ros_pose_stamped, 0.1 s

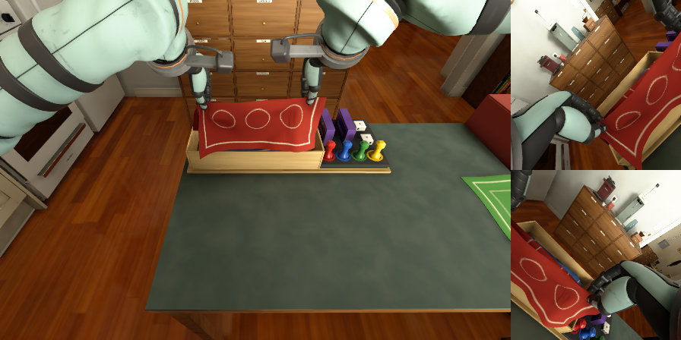R 631 -93 181, 5 0 -100, 100 -3 5, 0, tips 11 37 102, 19 45 104, 3 52 105. L 632 95 171, 5 0 -100, -100 4 -5, 0, tips 15 -37 102, 18 -49 105, 3 -46 104. Base. Head 0 28. Camera 266 0 403, 67 0 -75, 0 -100 0
right_pose: {position: {x: 0.6311, y: -0.0930, z: 0.1813}, orientation: {x: 0.719, y: 0.695, z: 0.015, w: 0.017}}
right_gripper: {position: 0.0000}
right_thumb: {thumb_x: 0.0113, thumb_y: 0.0374, thumb_z: 0.1019}
right_index: {index_x: 0.0187, index_y: 0.0451, index_z: 0.1038}
right_middle: {middle_x: 0.0027, middle_y: 0.0516, middle_z: 0.1052}
left_pose: {position: {x: 0.6325, y: 0.0946, z: 0.1707}, orientation: {x: -0.693, y: 0.720, z: -0.017, w: 0.018}}
left_gripper: {position: 0.0000}
left_thumb: {thumb_x: 0.0146, thumb_y: -0.0374, thumb_z: 0.1024}
left_index: {index_x: 0.0176, index_y: -0.0491, index_z: 0.1051}
left_middle: {middle_x: 0.0033, middle_y: -0.0463, middle_z: 0.1042}
base: {forward: 0.0000, left: 0.0000, turn_left: 0.000}
head: {pan: 0.002, tilt: 0.488}

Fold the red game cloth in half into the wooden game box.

right_pose: {position: {x: 0.6517, y: -0.0929, z: 0.1827}, orientation: {x: 0.718, y: 0.695, z: 0.024, w: 0.026}}
right_thumb: {thumb_x: 0.0162, thumb_y: 0.0611, thumb_z: 0.0885}
right_index: {index_x: 0.0164, index_y: 0.0289, index_z: 0.0953}
right_middle: {middle_x: 0.0037, middle_y: 0.0399, middle_z: 0.1003}
left_pose: {position: {x: 0.6521, y: 0.0947, z: 0.1719}, orientation: {x: -0.694, y: 0.720, z: -0.023, w: 0.024}}
left_thumb: {thumb_x: 0.0171, thumb_y: -0.0625, thumb_z: 0.0877}
left_index: {index_x: 0.0167, index_y: -0.0278, index_z: 0.0949}
left_middle: {middle_x: 0.0039, middle_y: -0.0382, middle_z: 0.1001}
base: {forward: -0.0001, left: 0.0000, turn_left: 0.000}
